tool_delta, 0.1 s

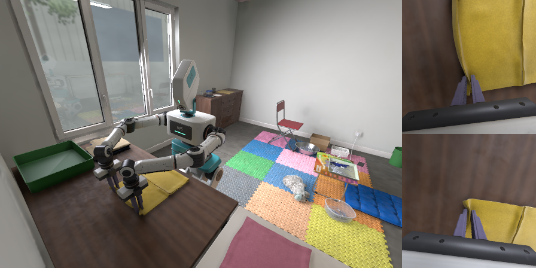R -469 703 752, 6 100 7, 61 -9 79, 13. L -290 703 617, 4 100 6, 61 -8 79, 13. Base. Camera 1478, 1 41 91, 100 -3 0

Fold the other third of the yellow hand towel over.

R500503504499500500497 L500503503498500500496 B500500500
